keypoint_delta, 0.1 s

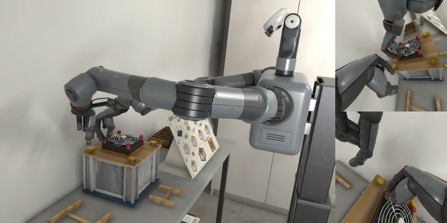R -217 467 1145, 0 100 0, -91 0 41, 9, tips 17 32 124, 24 56 125, 6 60 126, -14 43 56. L -244 415 1009, 0 100 0, 17 0 -99, 19, tips 17 -21 124, 26 -71 126, 6 -44 75, -13 -41 66. Base. Camera 697, 2 29 96, 100 -6 0

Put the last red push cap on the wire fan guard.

R500500500508500497493500504t500495500i501508500m500506500r500499502 L500500500501500496499500505t501500500i500500500m500500499r500500500 B500500500
